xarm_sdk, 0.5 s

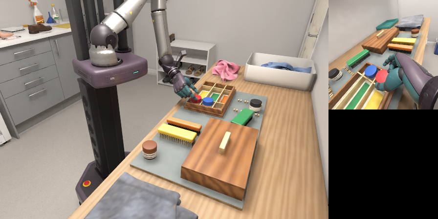R 332 308 885, 61 48 -63, 62 -78 1, 40, tips 15 9 124, 14 84 125, 6 43 74, -10 40 66, -22 39 60. Base. Camera 963 -409 1359, -66 55 -51, 64 77 0
arm.set_servo_cartesian([332.4, 308.3, 884.6, 179.3, -50.9, 39.0])
arm.set_gripper_position(354)
arm.move_thumb(14.7, 8.9, 124.4)
arm.move_index(14.4, 84.5, 125.4)
arm.move_middle(6.4, 43.3, 74.0)
arm.move_ring(-9.9, 40.2, 65.8)
arm.move_little(-21.6, 38.7, 59.7)
base.move(0.0, 0.0, 0.0)

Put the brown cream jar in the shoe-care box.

arm.set_servo_cartesian([425.3, 244.7, 899.5, 179.1, -50.8, 43.8])
arm.set_gripper_position(351)
arm.move_thumb(14.7, 9.1, 124.4)
arm.move_index(14.4, 84.3, 125.4)
arm.move_middle(6.3, 44.0, 73.8)
arm.move_ring(-10.0, 40.3, 65.4)
arm.move_little(-20.6, 38.6, 59.7)
base.move(0.0, -0.1, 0.0)
